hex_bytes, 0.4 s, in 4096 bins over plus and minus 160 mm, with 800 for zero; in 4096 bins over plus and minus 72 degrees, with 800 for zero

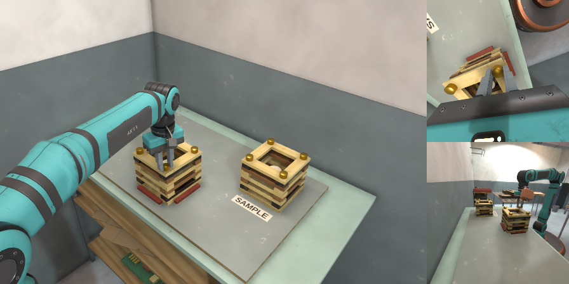R -131 625 784, 0 100 0, -79 0 -61, 23. Base. Camera 789, 1 57 82, 100 -2 0

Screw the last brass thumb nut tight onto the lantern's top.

8098038028037FED17FEE800800800
